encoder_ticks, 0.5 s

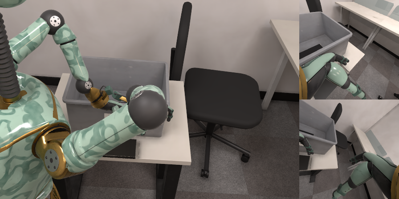R joints 152 34 29 132 73 42 -87, 390 -156 289, 0 0 -100, 100 0 0, 81, tips 13 -10 103, 18 89 104, 3 90 105. L joints 116 8 32 117 7 27 34, 383 -33 185, -10 -78 -62, -87 -23 44, 81, tips 13 10 103, 18 -89 104, 3 -90 105. Torso joints 685. Camera -133 -598 991, 55 50 -66, 72 -69 7
3776,2439,2378,3544,2883,2531,1060,81,13,-10,103,18,89,104,3,90,105,3372,2135,2414,3375,2127,2353,2430,81,13,10,103,18,-89,104,3,-90,105,685

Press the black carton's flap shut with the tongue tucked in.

3775,2438,2378,3545,2882,2531,1062,81,13,-10,103,18,89,104,3,90,105,3020,2187,2700,3311,2171,2547,2760,81,13,10,103,18,-89,104,3,-90,105,686
